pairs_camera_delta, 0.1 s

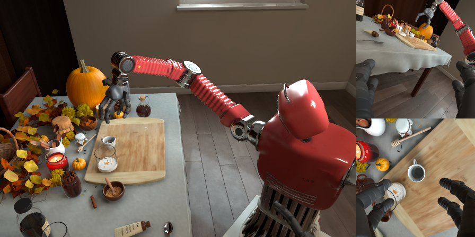R -272 -9 1126, -26 88 41, 54 -22 81, 78, tips 19 -47 146, 18 47 146, -18 47 146, -18 -47 146. L 267 330 803, -74 -32 59, 59 -72 36, 126, tips 18 74 147, 18 -74 147, -18 -74 147, -18 74 147. Camera 805, 0 -82 -57

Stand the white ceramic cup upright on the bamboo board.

R: position x=+6 y=-10 z=-5 rotation rx=+0.1 ry=-0.5 rz=+0.7 grip=+6 thumb thumb_x=+0 thumb_y=-3 thumb_z=+0 index index_x=+0 index_y=+3 index_z=+0 middle middle_x=+0 middle_y=+3 middle_z=+0 ring ring_x=+0 ring_y=-3 ring_z=+0 | L: position x=+0 y=+0 z=+0 rotation rx=+0.0 ry=+0.0 rz=-0.1
